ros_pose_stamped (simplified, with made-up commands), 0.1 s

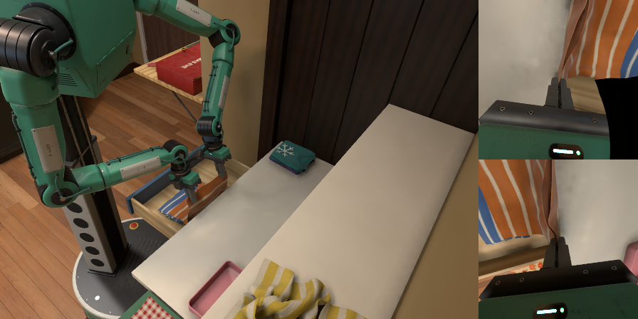R 349 -40 845, 27 -12 -96, 87 -40 29, 3. L 429 98 861, 25 -14 -96, -82 50 -29, 3. Base. Camera 649 -884 1812, -12 75 -66, 98 18 3
right_pose: {position: {x: 0.3487, y: -0.0398, z: 0.8450}, orientation: {x: 0.832, y: 0.535, z: 0.082, w: 0.122}}
right_gripper: {position: 0.0027}
left_pose: {position: {x: 0.4293, y: 0.0984, z: 0.8606}, orientation: {x: -0.485, y: 0.862, z: -0.125, w: 0.076}}
left_gripper: {position: 0.0027}
base: {forward: 0.0000, left: 0.0000, turn_left: 0.000}

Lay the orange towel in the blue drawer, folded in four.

right_pose: {position: {x: 0.3529, y: -0.0423, z: 0.8396}, orientation: {x: 0.831, y: 0.534, z: 0.085, w: 0.127}}
right_gripper: {position: 0.0000}
left_pose: {position: {x: 0.4336, y: 0.0958, z: 0.8555}, orientation: {x: -0.484, y: 0.861, z: -0.132, w: 0.081}}
left_gripper: {position: 0.0000}
